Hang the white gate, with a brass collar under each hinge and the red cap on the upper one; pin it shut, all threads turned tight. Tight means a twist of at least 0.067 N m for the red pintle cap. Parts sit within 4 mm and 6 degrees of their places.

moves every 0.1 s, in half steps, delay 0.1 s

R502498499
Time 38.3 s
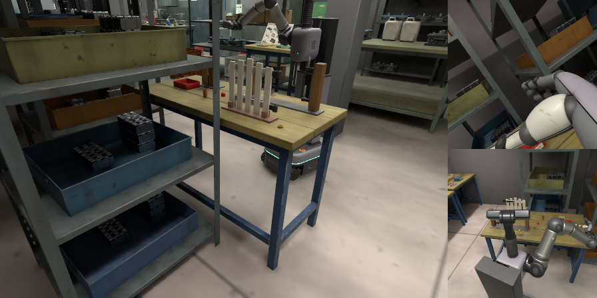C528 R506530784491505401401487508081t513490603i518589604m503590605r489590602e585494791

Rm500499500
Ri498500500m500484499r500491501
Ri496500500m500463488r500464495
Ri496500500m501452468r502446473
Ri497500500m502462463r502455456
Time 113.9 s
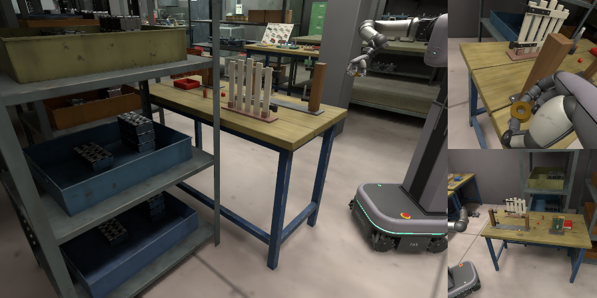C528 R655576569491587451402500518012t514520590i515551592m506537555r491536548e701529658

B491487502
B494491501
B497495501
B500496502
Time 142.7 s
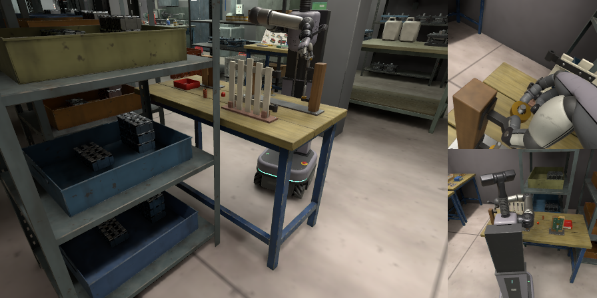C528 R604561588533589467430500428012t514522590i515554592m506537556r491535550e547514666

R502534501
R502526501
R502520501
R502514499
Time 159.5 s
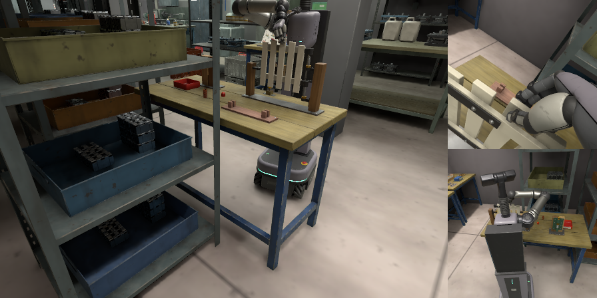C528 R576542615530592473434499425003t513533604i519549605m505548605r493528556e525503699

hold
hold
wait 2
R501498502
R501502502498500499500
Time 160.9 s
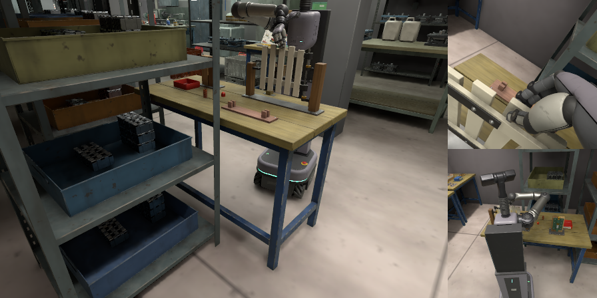C528 R576547615530591472434499425003t513533604i519549605m505548605r493528556e524507698

R503530503
R502524501
R502518501
R502512501
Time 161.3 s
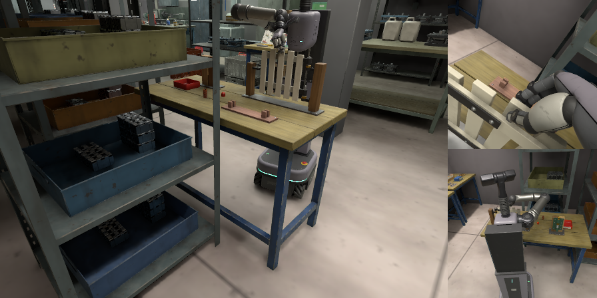C528 R576553615530591472434499425003t513533604i519549605m505548605r493528556e523509698

R502506501
hold
hold
hold
R504500501t505530483i498485493m499484491
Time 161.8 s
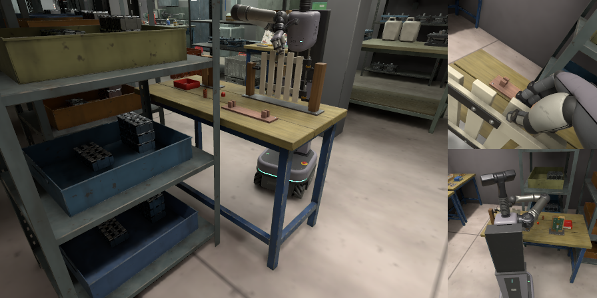C528 R576554615530591472434499425003t513533604i519549605m505548605r493528556e523510698

Rt501511496i499495498m500494497
Rt500499500i500501500m500501500
Rt500498500i501502500m500502500
Rt500497500i501503500m500503500
Rt500497500i500504500m500504500
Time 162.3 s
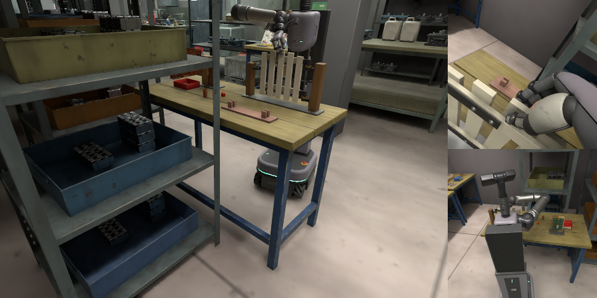C528 R576554615530591472434499425008t512530605i518551605m505550605r493528556e523510698

Rt500492499i501507500m500506500r500503500
R502500499t500494500i501505500m500504500r499504500
Ri501501500
Rr499503499
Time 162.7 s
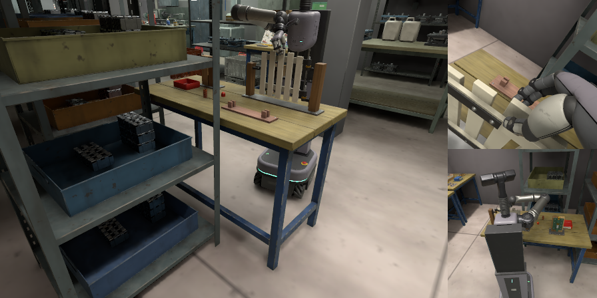C528 R576555615530591472434499425020t512524604i519557605m505555605r492531556e523510698

R502496499
R502478499
R502456499r500501500
R502440501
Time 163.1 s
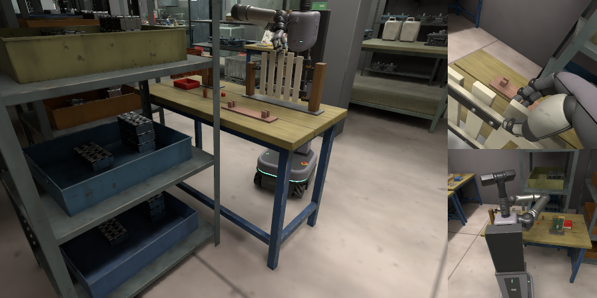C528 R576553615530591472434499425020t512523605i520555605m505555605r492533555e523510698

R504436501
R504454501
hold
hold
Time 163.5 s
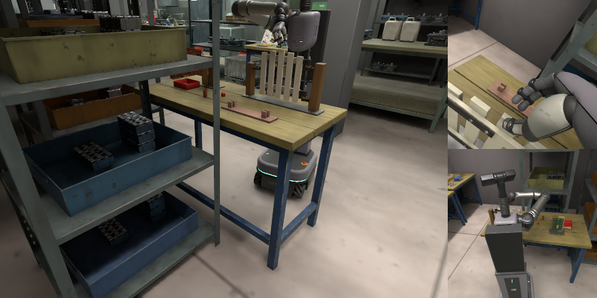C528 R576544615530591472434499425020t512523605i520555605m505555605r492534555e524505699

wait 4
R502500499
hold
hold
Ri500502501
Rt500493501i499510502m500494497
Rt500481502i497522502m499482480
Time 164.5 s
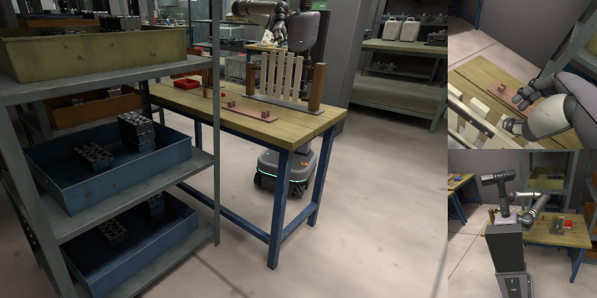C528 R576544615530591472434499425021t512523605i520556605m505555605r492534555e524505699

Rt500471499i495529499m500481466
Rt501473497i496524497m500488464
Ri496514496m501498476
hold
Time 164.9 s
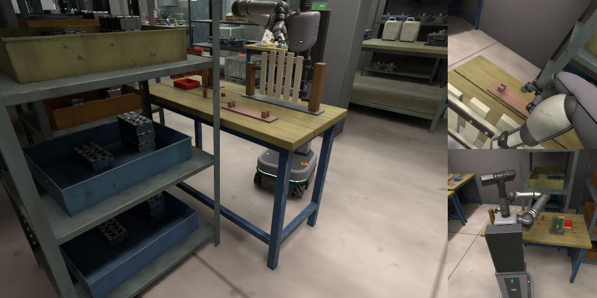C528 R576544615530591472434499425053t513495605i515586605m505536569r492534555e524505699

Ri498502499m500500496
Rm500500498
Rm500500499
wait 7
R459500518503498503500t500512502i500493501e482516538
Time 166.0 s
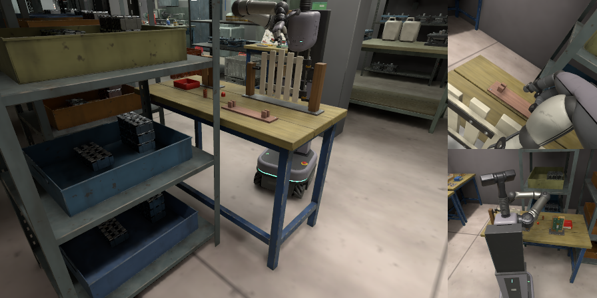C528 R576544615530591472434499425060t513490603i513587604m505537562r492534555e524505699

R419498537506494507500t500517502i500488501e470524577
R386498553507494509500t500516501i500488500e465530605
R377498558507494510500t500512500i500493499e473530610
R377500558508494512500t500511500i500493499
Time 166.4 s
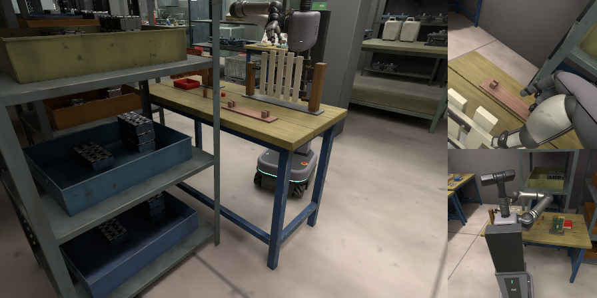C528 R565543620528593475436499423040t513504605i513576606m505537562r492534555e521508709

R378504555510494512500i500494500
R378512553510492512500
R380524553510492512500i500495500
R386542551510492514500i500496500
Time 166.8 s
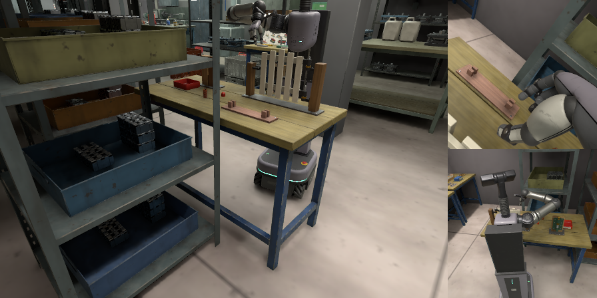C528 R541545631522596481439499420026t513514605i513568605m505537562r492534555e518514730

R393558549510494514500t500515496i501483497m500500498r500500498
R406578543510494514500t500505499i500495499m500500499r500501500
R417594538510492514500t500498500i500501500m500500501r500500501
R430610532510492514500m500500501r500500501
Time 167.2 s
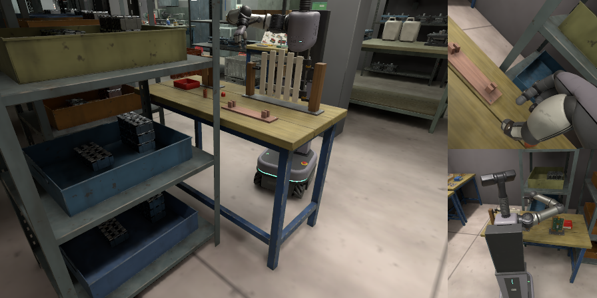C528 R524553639517598487442499418012t513523603i513557604m505537561r492534554e519519738

R441618527508492512500
R450624522508494512500
R455626519508494512500
R457628518508494512500
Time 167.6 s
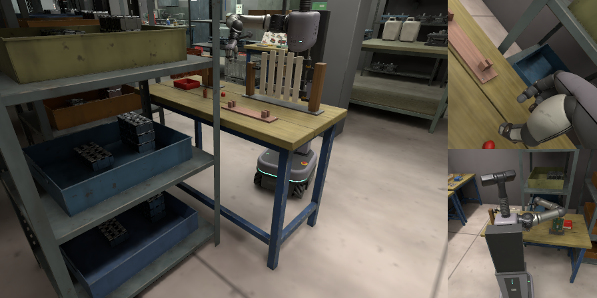C528 R513573644510599492446499416023t513515605i513564605m505537562r492534556e520524742

R458628520508494512500
R458628520508494512500
R460620520507494510500
R471584514e496522480
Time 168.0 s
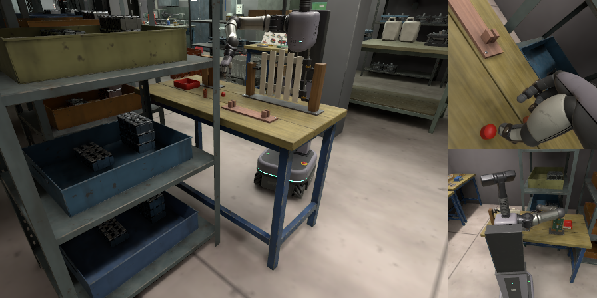C528 R505595647503600497450499414023t513515605i513564605m505537562r492534555e519527740

R488544508503498503500
hold
R502500499501500502500
hold
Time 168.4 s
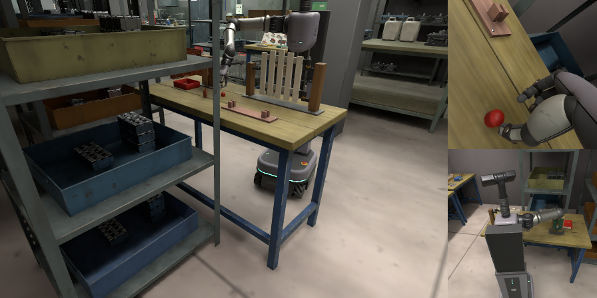C528 R501606649501600500451500413023t513515605i513564605m505537562r492534555e518529737

hold
hold
hold
R502514499
R502530499
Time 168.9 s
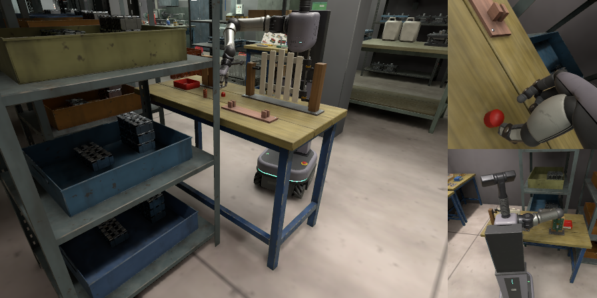C528 R501606649500600500451500413023t513515605i513564605m505537562r492534555e518529737

R502544499
R502546499
R502540499
R502534499
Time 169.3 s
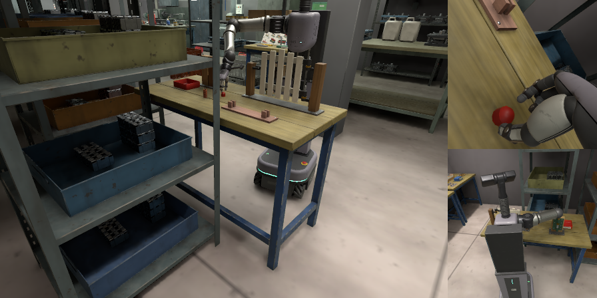C528 R501613649500600500451500413023t513515605i513564605m505537562r492534555e518531734

R500528500
R502522499
hold
hold
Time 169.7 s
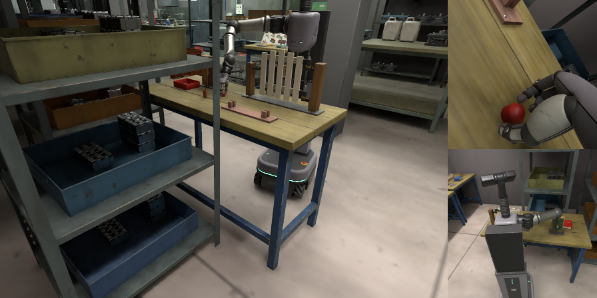C528 R501618649500600500451500413023t513515605i513564605m505537562r492534555e518533732

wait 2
R500498500t500506500i500496500
hold
Ri500496500
Rt500505500i500496500
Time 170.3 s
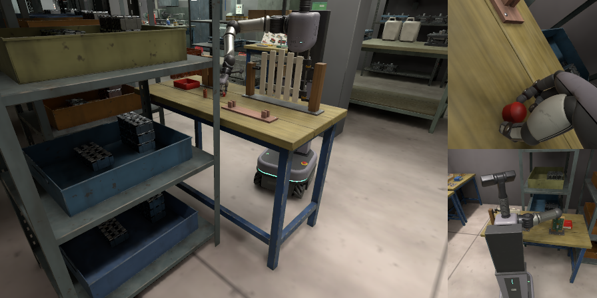C528 R501619649500600500451500413018t513518605i513561605m505537562r492534555e518533732

Rt499504500i499496500
Rt499504500i499496500
Rt499500500i500498500
Rt501504499i501496499
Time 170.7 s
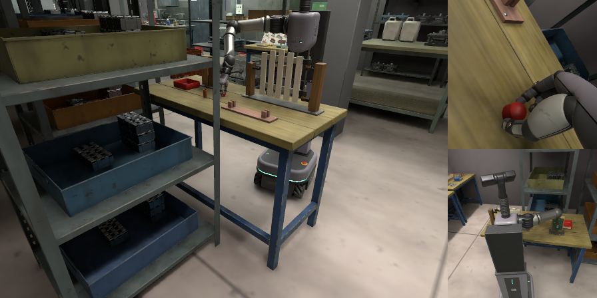C528 R501619649500600500451500413013t513522605i512558605m505536562r492534555e518533732

Rt501509498i501492498m500500497r500500498
Rt501511497i501491497
Rt501511497i501490498r500500497
Rm500500497
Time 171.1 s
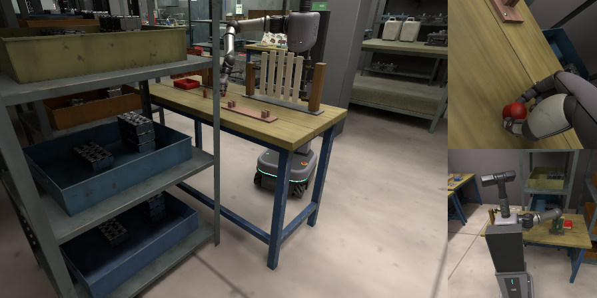C528 R501619649500600500451500413011t513524604i513557605m505537560r492534554e518533732

Rr500500498
Ri502489497m500500497r500500498
R502494501m500500497r500500498
R502482501
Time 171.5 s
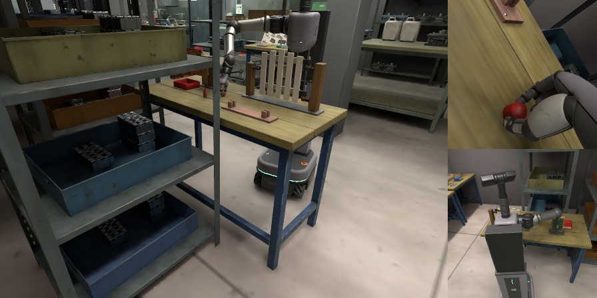C528 R501619649500600500451500413010t513524604i513557605m505537557r492534552e518533732

R502460501i501490497m500500498r500500498
R502432501
R506404498500502500500m500501498r500501498
R510382499500504500500t501512497i501489497r500501498
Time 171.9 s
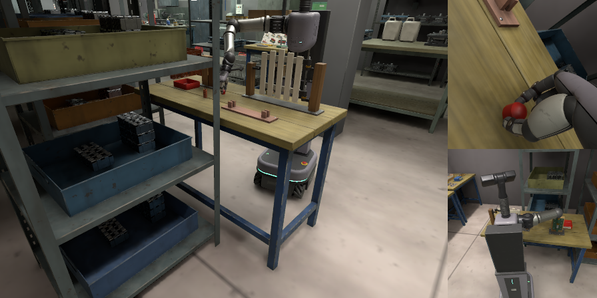C528 R501613649500600500451500413010t513524604i513556605m505537554r492534549e518531734

R512370499500504500500t501513496i501488496
R515366500500504500500t501514496i501487496r500501499
R515364500500504500500r500501499
R514364498500506500500
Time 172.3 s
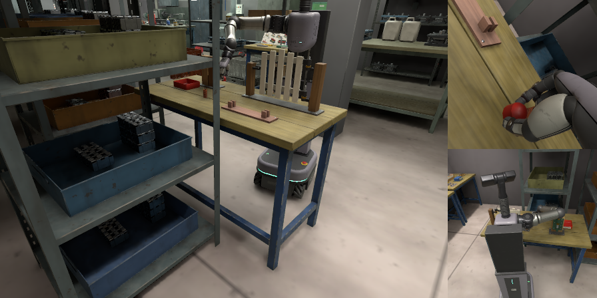C528 R502593649500600500449500414010t513524604i512556605m505538553r492535548e519526741

R514364498
R514364498502506499500
R513388501
R510432499
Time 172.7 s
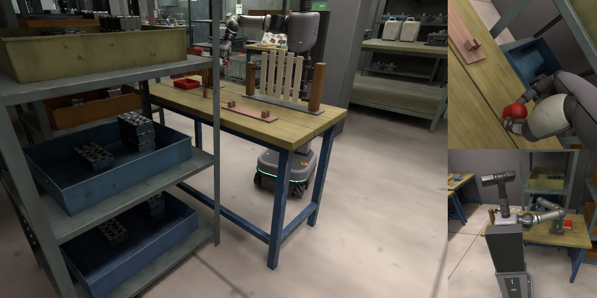C528 R504567649500600500446500416010t513524604i512556605m505538553r492536547e520522744

hold
R502492499
hold
hold
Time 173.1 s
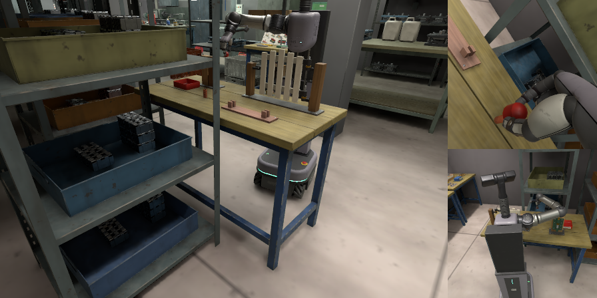C528 R505561649500600500445500416010t513524604i512556605m505538553r492536547e520521744

B500501501
B501509507
B504523518
B506538530
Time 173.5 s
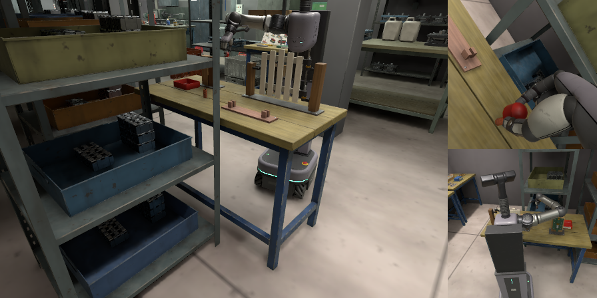C528 R507561647501600500446500416010t513524604i512556605m505538553r492536547e521521743

B507549539
B507555544
B508553543
B507546537
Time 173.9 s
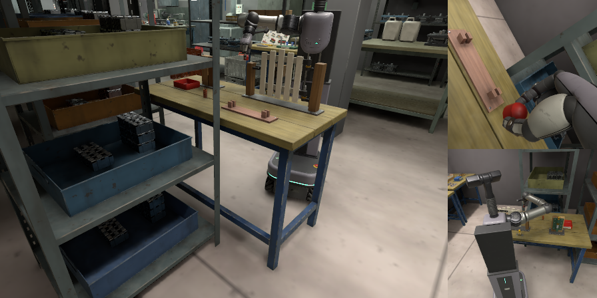C528 R534561618500600501457501410010t513524604i512556605m505538553r492536547e534521718

B505533527
B502517514
hold
hold
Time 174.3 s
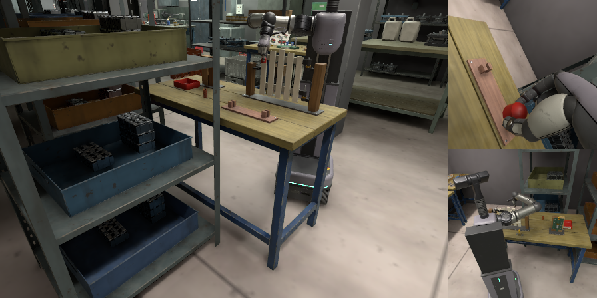C528 R551561604500600501463501407010t513524604i512556605m505538553r492536547e546521701

hold
hold
hold
hold
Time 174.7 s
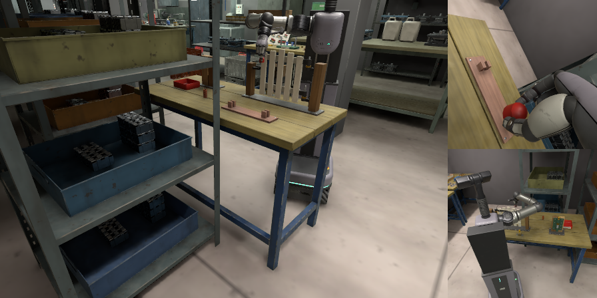C528 R549561605500600500463500407010t513524604i512556605m505538553r492536547e546521701

hold
R506494500
R531468491500502500500
R560440483500504500500
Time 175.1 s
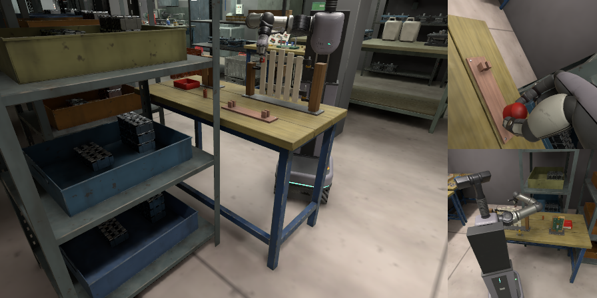C528 R550561605500600500463500407010t513524604i512556605m505538553r492536547e546521701

R581420477500506500500
R592418474500508500500
R600428472500508500500
R608442470500508500500
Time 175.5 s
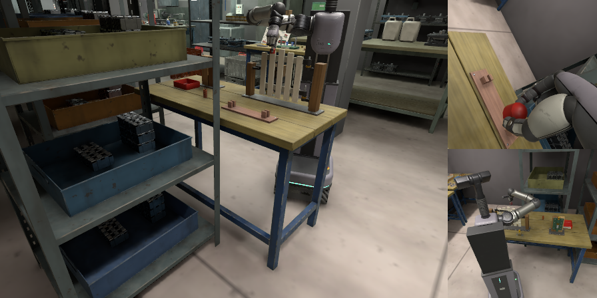C528 R563548601500600500459500409010t513524604i512556605m505538553r492536547e546516694

R615466467500508500500
R619486466500508500500
R621508466500506500500e533462410
R619520466500506500500e538468406
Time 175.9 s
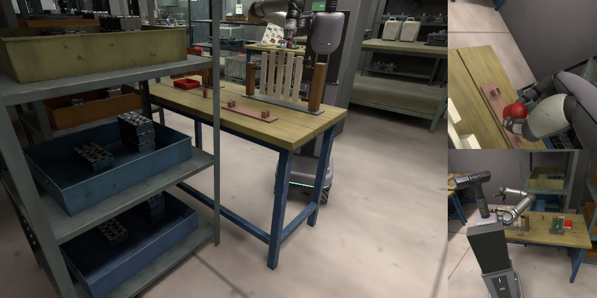C528 R582543595500600500455500411010t513524604i512556605m505538553r492536547e550506681

R617534467500506500500e543476403
R610538471500508500500e549480407
R579530480
hold
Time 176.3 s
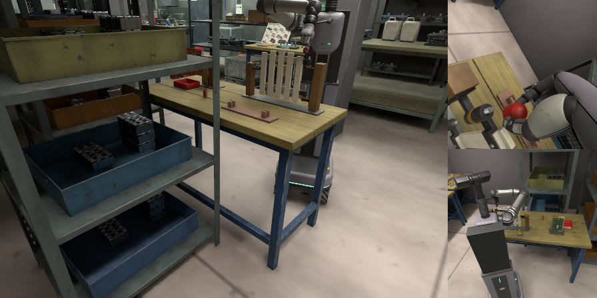C528 R601549590500600501452500412010t513524604i512556605m505538553r492536547e557501665

hold
R502498501
hold
hold
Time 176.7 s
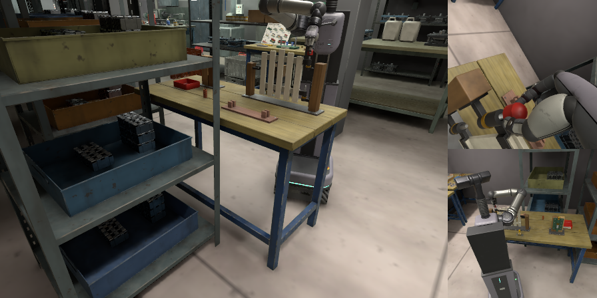C528 R604550589500600500451501413010t513524604i512556605m505538553r492536547e559500661

R504500499
R502504499498500501500
R501508502
R501510502
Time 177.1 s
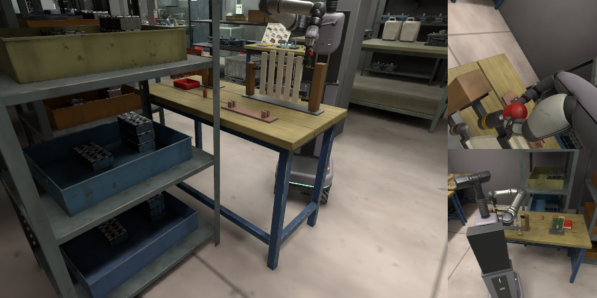C528 R604551589500600500451500413010t513524604i512556605m505538553r492536547e559501661

R502510501
R502510499
R502508499
R502508499t500514496r500501500
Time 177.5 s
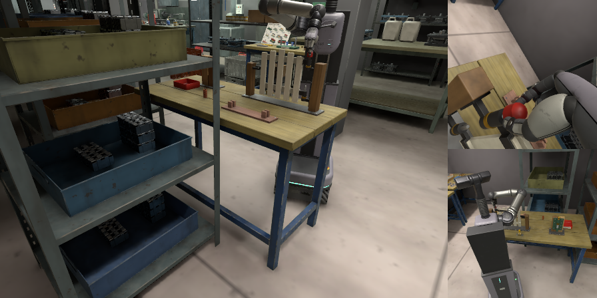C528 R604552589500600500451500413010t513524604i512556605m505538553r492536547e559501661

R502510501
R502510501
R502508499
hold
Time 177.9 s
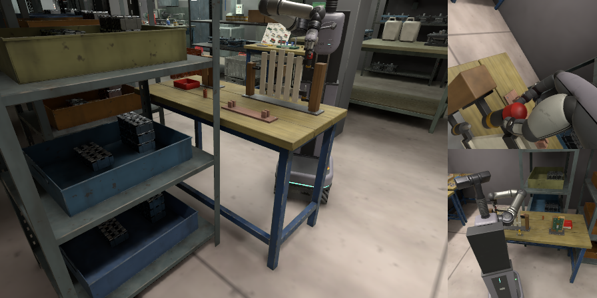C528 R604554589500600499451500413011t513524604i512556605m505538553r492537547e559502660

hold
R500502500500508500500
R500502500500518500500t500515495i502486496
R500502500500538500500
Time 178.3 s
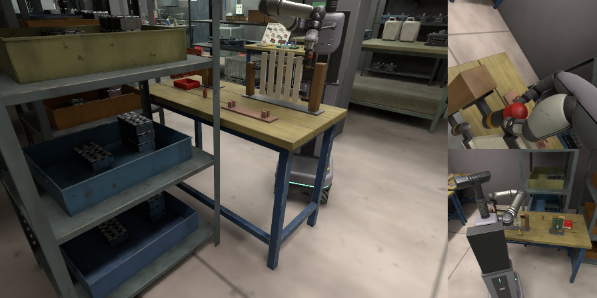C528 R604554589500600499449500414010t512524604i512556605m505538553r492537547e559502660

R499502498502560499500
R499502498502586499500
R499502498502608499500
R498504501501626502500e587464432
